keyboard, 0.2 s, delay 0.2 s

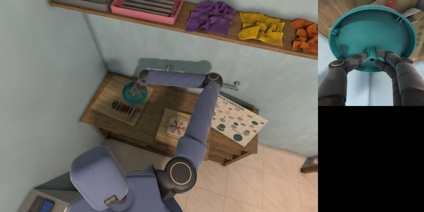R -206 1190 792, -30 88 36, -76 0 -65, 21, tips 0 -22 176, 15 22 177, -15 23 177. Base. Camera 1371, 0 88 48, 100 0 0

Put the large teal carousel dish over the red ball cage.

> d36 r19 s29 q5 x15
